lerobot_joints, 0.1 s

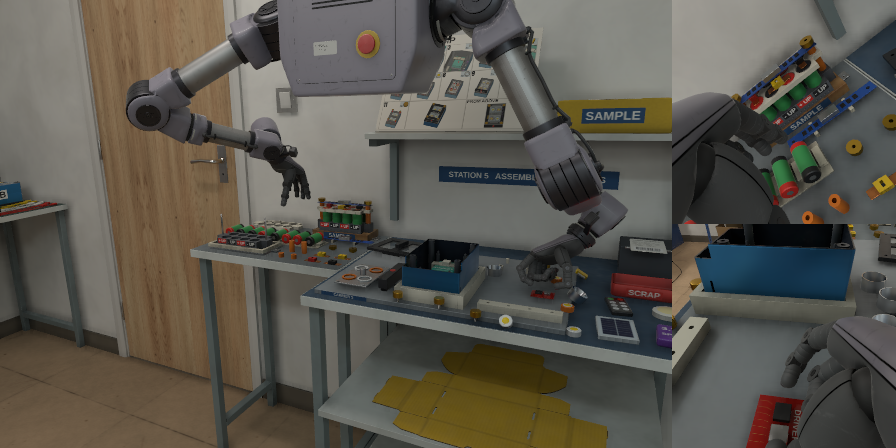R joints -10 28 91 67 -104 -67, 201 -340 30, -56 1 -83, 14 99 -8, 26, tips 15 18 108, 23 74 109, 5 44 74, -11 40 66, -27 38 60. L joints -53 51 136 0 -46 51, 275 360 178, 0 0 -100, -100 0 0, 96, tips 15 12 123, 26 -105 124, 5 -106 125, -16 -106 122, -40 -102 103. Torso joints 569. Base. Camera -954 -454 451, 85 47 -23, 48 -88 -3
{"right_j1.pos": -10.4, "right_j2.pos": 28.4, "right_j3.pos": 90.8, "right_j4.pos": 66.8, "right_j5.pos": -103.8, "right_j6.pos": -67.3, "right_grip.pos": 27, "right_thumb_x.pos": 15.0, "right_thumb_y.pos": 18.2, "right_thumb_z.pos": 108.5, "right_index_x.pos": 23.4, "right_index_y.pos": 74.4, "right_index_z.pos": 109.3, "right_middle_x.pos": 5.0, "right_middle_y.pos": 43.6, "right_middle_z.pos": 74.1, "right_ring_x.pos": -11.3, "right_ring_y.pos": 39.9, "right_ring_z.pos": 65.7, "right_little_x.pos": -27.1, "right_little_y.pos": 37.9, "right_little_z.pos": 59.6, "left_j1.pos": -52.6, "left_j2.pos": 51.4, "left_j3.pos": 135.7, "left_j4.pos": 0.4, "left_j5.pos": -46.0, "left_j6.pos": 51.1, "left_grip.pos": 100, "left_thumb_x.pos": 15.0, "left_thumb_y.pos": 12.0, "left_thumb_z.pos": 123.1, "left_index_x.pos": 25.9, "left_index_y.pos": -105.4, "left_index_z.pos": 124.4, "left_middle_x.pos": 5.0, "left_middle_y.pos": -106.2, "left_middle_z.pos": 125.3, "left_ring_x.pos": -16.1, "left_ring_y.pos": -106.4, "left_ring_z.pos": 121.7, "left_little_x.pos": -39.7, "left_little_y.pos": -102.0, "left_little_z.pos": 103.2, "t1.pos": 568.8, "forward.pos": 0.0, "left.pos": 0.0, "turn_left.pos": 0.0}

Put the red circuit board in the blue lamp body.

{"right_j1.pos": -9.5, "right_j2.pos": 27.2, "right_j3.pos": 88.2, "right_j4.pos": 65.1, "right_j5.pos": -103.4, "right_j6.pos": -69.2, "right_grip.pos": 27, "right_thumb_x.pos": 15.0, "right_thumb_y.pos": 18.1, "right_thumb_z.pos": 108.5, "right_index_x.pos": 23.3, "right_index_y.pos": 74.5, "right_index_z.pos": 109.3, "right_middle_x.pos": 5.0, "right_middle_y.pos": 43.3, "right_middle_z.pos": 73.9, "right_ring_x.pos": -11.5, "right_ring_y.pos": 39.9, "right_ring_z.pos": 65.3, "right_little_x.pos": -27.5, "right_little_y.pos": 38.4, "right_little_z.pos": 59.1, "left_j1.pos": -52.6, "left_j2.pos": 51.5, "left_j3.pos": 135.7, "left_j4.pos": 0.4, "left_j5.pos": -45.9, "left_j6.pos": 51.3, "left_grip.pos": 100, "left_thumb_x.pos": 15.0, "left_thumb_y.pos": 11.9, "left_thumb_z.pos": 123.1, "left_index_x.pos": 25.9, "left_index_y.pos": -105.4, "left_index_z.pos": 124.4, "left_middle_x.pos": 5.0, "left_middle_y.pos": -106.2, "left_middle_z.pos": 125.3, "left_ring_x.pos": -16.1, "left_ring_y.pos": -106.3, "left_ring_z.pos": 121.7, "left_little_x.pos": -39.7, "left_little_y.pos": -102.0, "left_little_z.pos": 103.2, "t1.pos": 568.8, "forward.pos": 0.0, "left.pos": 0.0, "turn_left.pos": 0.0}
